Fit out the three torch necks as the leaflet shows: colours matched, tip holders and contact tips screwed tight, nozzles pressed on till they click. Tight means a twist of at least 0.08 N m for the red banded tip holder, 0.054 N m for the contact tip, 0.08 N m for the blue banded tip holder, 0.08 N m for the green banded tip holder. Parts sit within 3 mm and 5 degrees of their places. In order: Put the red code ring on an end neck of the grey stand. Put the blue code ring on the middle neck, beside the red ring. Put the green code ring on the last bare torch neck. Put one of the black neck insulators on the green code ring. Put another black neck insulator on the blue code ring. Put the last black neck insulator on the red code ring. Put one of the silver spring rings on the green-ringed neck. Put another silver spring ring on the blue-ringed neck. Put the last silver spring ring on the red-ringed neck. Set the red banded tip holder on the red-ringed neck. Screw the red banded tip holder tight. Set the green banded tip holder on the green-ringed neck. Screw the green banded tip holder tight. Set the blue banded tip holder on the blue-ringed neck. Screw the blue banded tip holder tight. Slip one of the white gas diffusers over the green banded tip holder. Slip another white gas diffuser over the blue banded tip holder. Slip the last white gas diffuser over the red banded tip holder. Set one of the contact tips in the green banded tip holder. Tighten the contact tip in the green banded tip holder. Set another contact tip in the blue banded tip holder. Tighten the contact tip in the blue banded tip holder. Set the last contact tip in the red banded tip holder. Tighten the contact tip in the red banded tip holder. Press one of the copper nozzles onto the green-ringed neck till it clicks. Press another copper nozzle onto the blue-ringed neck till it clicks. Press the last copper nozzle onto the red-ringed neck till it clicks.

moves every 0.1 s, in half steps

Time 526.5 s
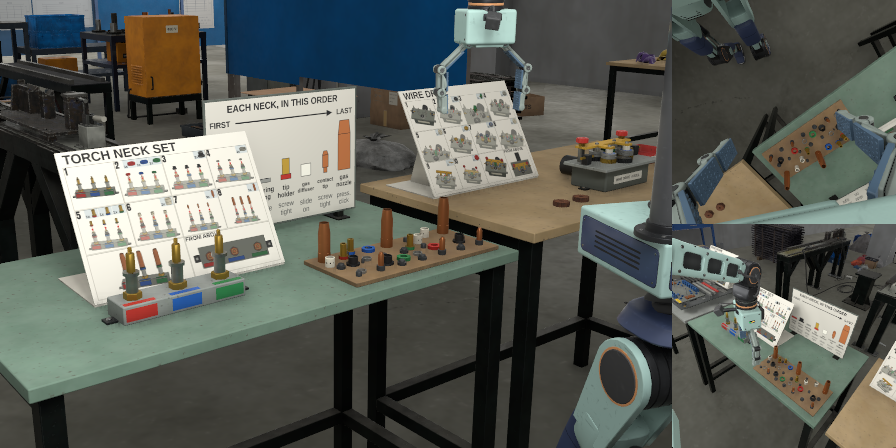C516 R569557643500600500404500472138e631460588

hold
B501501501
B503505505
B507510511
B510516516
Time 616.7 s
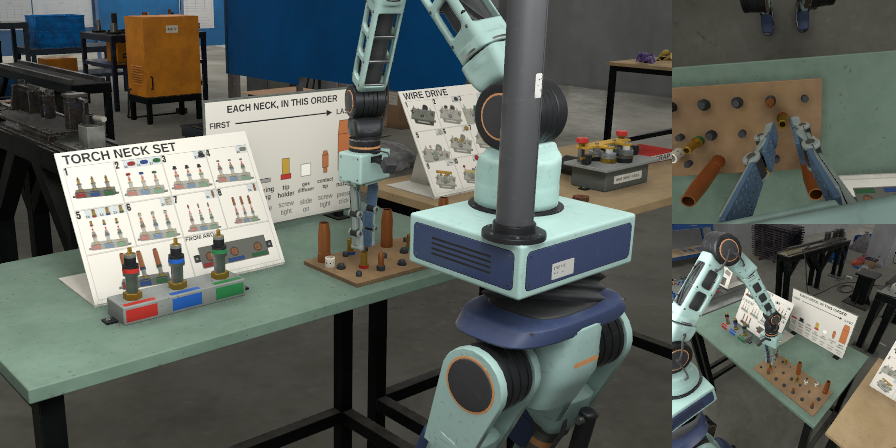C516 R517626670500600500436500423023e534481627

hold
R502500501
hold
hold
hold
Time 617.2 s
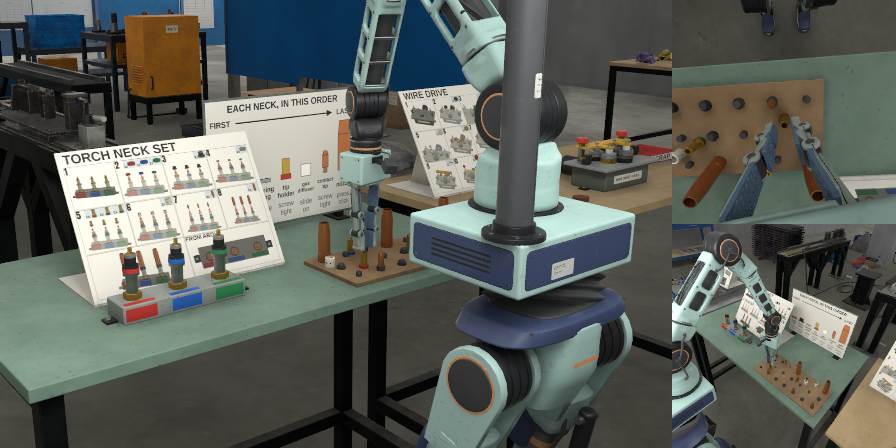C516 R517626670500600500436500423023e534482627

R498508501
R498516501
R498526501
R500532500
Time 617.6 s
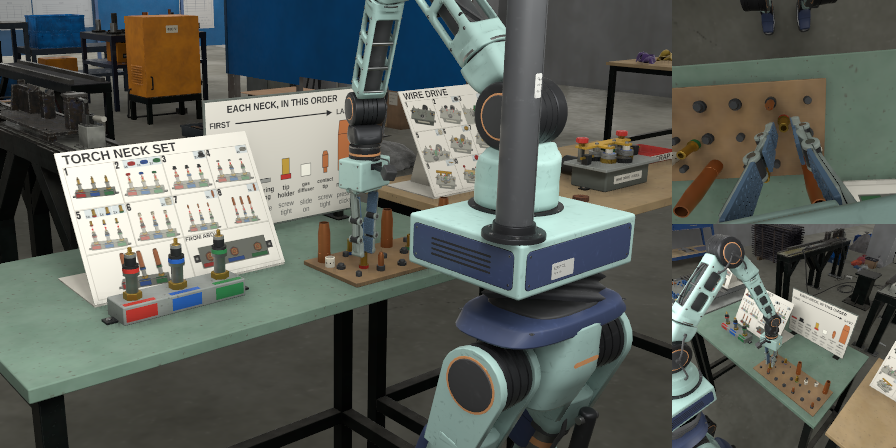C516 R517630670500600500436500423023e533484629

R502526499
R500514500
R500506500
R500504500
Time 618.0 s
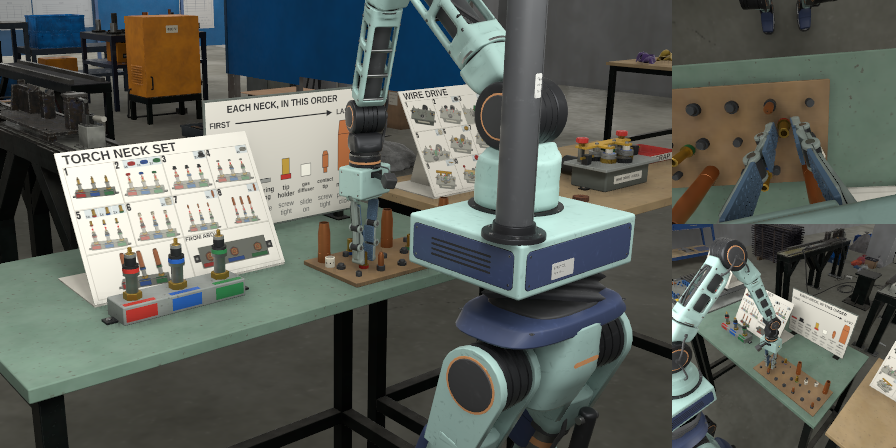C516 R517633670500600500436500423023e532486632

hold
hold
R500500500500500500477
hold
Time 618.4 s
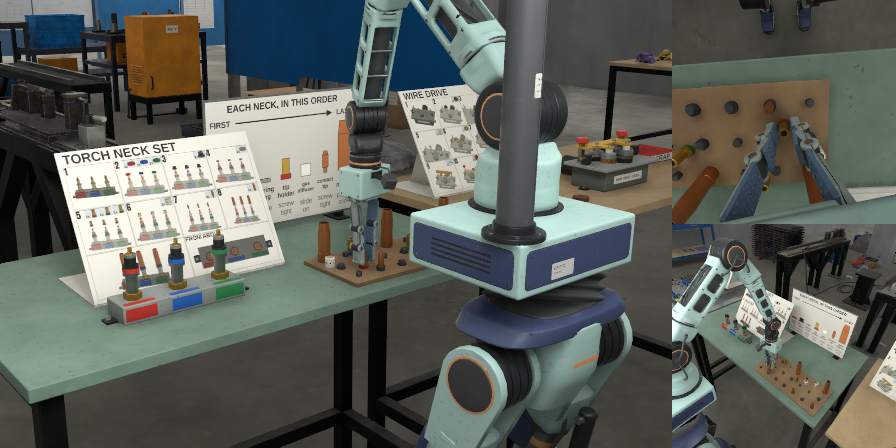C516 R517634670500600500436500423017e532486632

hold
hold
hold
hold
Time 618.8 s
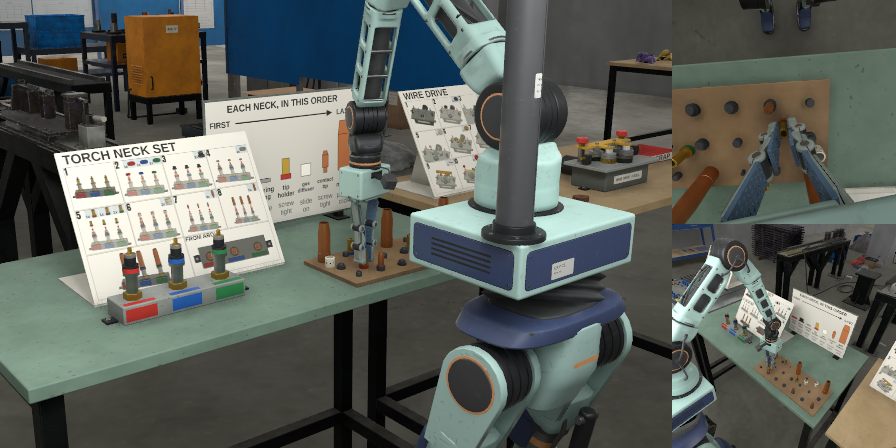C516 R517634670500600500436500423013e532486632

hold
hold
R500488500
R498474499500498500500
R485462490500488500500e499478469
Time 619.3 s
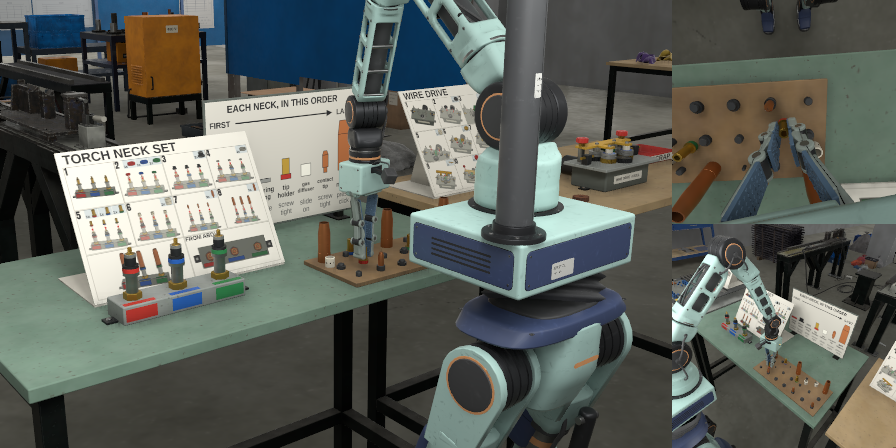C516 R517630670500600500437500422013e533485630

R465456479500478500500
R437452464499466498500
R415452452499456498500
R402456444500452500500
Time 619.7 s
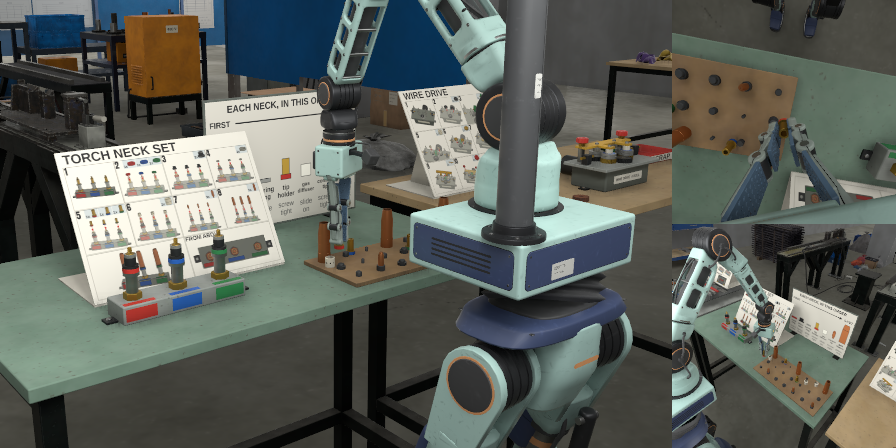C516 R502620661500600500461500408013e531479620

R399460440500452500500
R396464439498450501500
R396468439498450501500
R394470438501450502500
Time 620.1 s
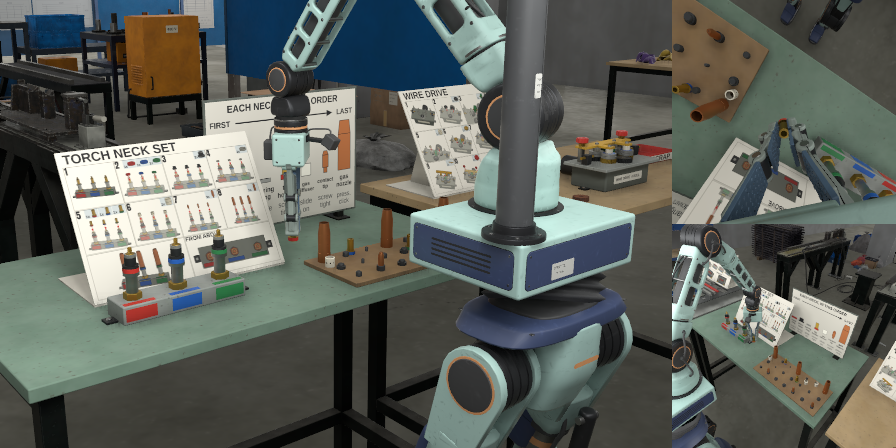C516 R479612648500600500498500400013e526478612

R394472438501450502500
R396472439498452501500
R394474440498452501500
R394476438501450502500e460524478
